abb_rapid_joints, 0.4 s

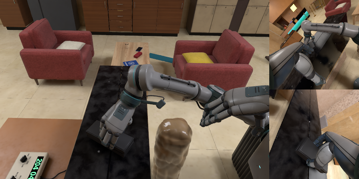R joints 112 0 108 31 -52 -98 -9, 664 42 46, 21 -10 -97, 36 93 -2, 54, tips 14 12 123, 21 81 123, 5 82 123, -13 80 119, -28 73 108. L joints 157 36 88 89 -17 -124 88, 367 67 211, 0 0 -100, -97 24 0, 93, tips 15 10 122, 21 -103 119, 4 -105 123, -13 -106 119, -28 -102 98. Torso joints 829. Camera 544 406 550, 13 -77 -62, -98 -18 2
T_ROB_R: MoveAbsJ [111.8,0.4,107.6,31.2,-52.2,-97.6,-8.5], vmax, fine, tool0;
T_ROB_R: g_MoveTo 53.7;
T_ROB_R: Set_thumb [14.3,12.4,122.8];
T_ROB_R: Set_index [21.2,80.6,123.1];
T_ROB_R: Set_middle [4.8,81.8,122.9];
T_ROB_R: Set_ring [-12.6,80.2,119.4];
T_ROB_R: Set_little [-27.8,73.3,107.8];
T_ROB_L: MoveAbsJ [156.8,36.3,88.2,88.7,-17.3,-123.6,88.4], vmax, fine, tool0;
T_ROB_L: g_MoveTo 93.1;
T_ROB_L: Set_thumb [15.0,9.7,122.0];
T_ROB_L: Set_index [21.3,-103.4,119.1];
T_ROB_L: Set_middle [4.0,-104.9,122.9];
T_ROB_L: Set_ring [-12.5,-105.6,119.4];
T_ROB_L: Set_little [-28.3,-101.5,98.4];
Set_torso [828.7];

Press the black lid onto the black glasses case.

T_ROB_R: MoveAbsJ [111.3,1.4,107.2,33.0,-52.5,-96.8,-8.2], vmax, fine, tool0;
T_ROB_R: g_MoveTo 38.7;
T_ROB_R: Set_thumb [16.3,52.4,108.8];
T_ROB_R: Set_index [20.5,51.1,117.8];
T_ROB_R: Set_middle [4.7,68.1,120.1];
T_ROB_R: Set_ring [-12.2,75.5,118.9];
T_ROB_R: Set_little [-27.7,73.3,108.1];
T_ROB_L: MoveAbsJ [156.8,36.3,88.2,88.7,-17.3,-123.5,88.4], vmax, fine, tool0;
